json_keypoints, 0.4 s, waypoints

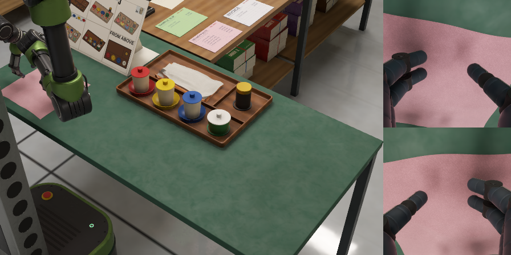R 254 44 839, 0 0 -100, -100 -1 0, 48, tips 0 -33 146, 12 32 147, -12 32 147. L 254 215 839, 0 0 -100, 100 7 -1, 48, tips 0 33 146, 12 -32 147, -12 -32 147. Base. Camera -777 -1380 2168, 58 45 -67, 61 -79 -1
{"right": {"points": [254.6, 43.6, 958.7, 287.9, 44.2, 838.6, 220.4, 43.8, 838.9], "thumb": [0.0, -32.6, 146.0], "index": [11.5, 31.9, 146.6], "middle": [-11.5, 32.1, 146.9]}, "left": {"points": [254.4, 216.0, 959.0, 287.6, 217.9, 838.8, 220.0, 213.0, 839.1], "thumb": [0.0, 33.1, 145.9], "index": [11.5, -31.7, 146.7], "middle": [-11.5, -31.8, 147.0]}, "base": [0.0, 0.0, 0.000]}

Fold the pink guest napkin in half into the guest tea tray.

{"right": {"points": [255.4, 44.9, 916.1, 289.1, 45.3, 796.0, 221.0, 44.9, 796.2], "thumb": [0.0, -32.9, 146.0], "index": [11.5, 31.5, 146.6], "middle": [-11.5, 31.5, 146.9]}, "left": {"points": [257.6, 215.7, 916.4, 290.8, 217.5, 796.2, 223.1, 212.6, 796.6], "thumb": [0.0, 33.3, 145.9], "index": [11.5, -31.8, 146.7], "middle": [-11.5, -31.9, 147.0]}}
